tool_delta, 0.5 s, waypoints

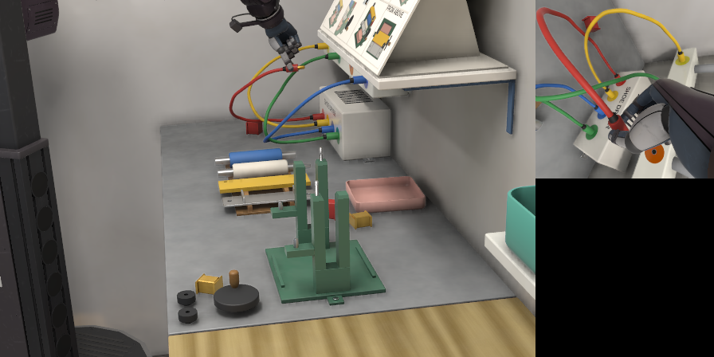R 35 404 1898, 41 86 -29, 12 26 96, 5, tips 15 27 104, 13 52 105, 6 38 52, -9 36 47, -18 35 43. Base. Camera 1447, -2 34 94, 100 5 0

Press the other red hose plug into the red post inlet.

R435526535486474485495t500516495i503482493m500500500r500500500l500500500 B500500500
